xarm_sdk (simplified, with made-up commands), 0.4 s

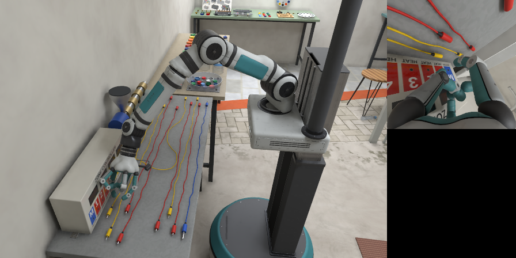R 645 397 82, 14 61 -78, 18 76 63, 38, tips 0 28 100, 20 -7 147, 16 22 107, -16 21 108, -19 -6 147. Base. Camera 290 1096 872, 9 -82 -56, -99 -11 0
arm.set_servo_cartesian([645.1, 397.3, 81.6, 140.9, -0.2, 166.9])
arm.set_gripper_position(206)
arm.move_thumb(0.0, 28.0, 99.6)
arm.move_index(19.8, -6.8, 146.9)
arm.move_middle(15.6, 21.5, 107.4)
arm.move_ring(-16.2, 21.5, 107.9)
arm.move_little(-19.3, -5.9, 146.7)
base.move(0.0, 0.0, 0.0)

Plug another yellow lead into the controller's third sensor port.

arm.set_servo_cartesian([647.2, 472.2, 81.0, 142.7, 0.2, 178.7])
arm.set_gripper_position(207)
arm.move_thumb(0.0, 27.8, 100.2)
arm.move_index(19.5, -6.6, 146.8)
arm.move_middle(16.0, 21.4, 107.8)
arm.move_ring(-16.3, 21.5, 107.9)
arm.move_little(-19.3, -6.0, 146.7)
base.move(0.0, -0.1, 0.0)
